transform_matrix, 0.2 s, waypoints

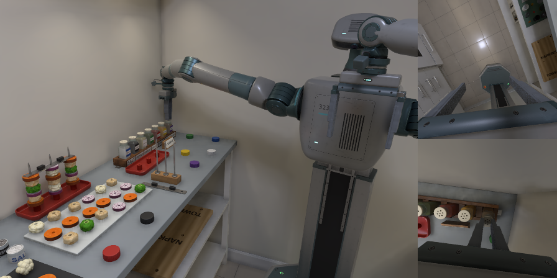R -22 -961 124, 0 -1 -100, -97 -26 1, 20. L 349 93 329, 0 0 -100, 0 -100 0, 128. Base. Camera 1161 207 563, -76 -56 -32, -60 80 2
right matrix: 0.258 -0.966 -0.003 -0.022 -0.966 -0.258 -0.011 -0.961 0.010 0.006 -1.000 0.124; gripper: 0.020
left matrix: 1.000 0.000 -0.002 0.349 0.000 -1.000 0.002 0.093 -0.002 -0.002 -1.000 0.329; gripper: 0.128
base: 0.000 0.000 0.000

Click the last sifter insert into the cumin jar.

right matrix: 0.083 -0.997 0.000 -0.031 -0.997 -0.083 0.001 -0.903 -0.001 0.000 -1.000 0.123; gripper: 0.036
base: 0.000 0.000 -0.001
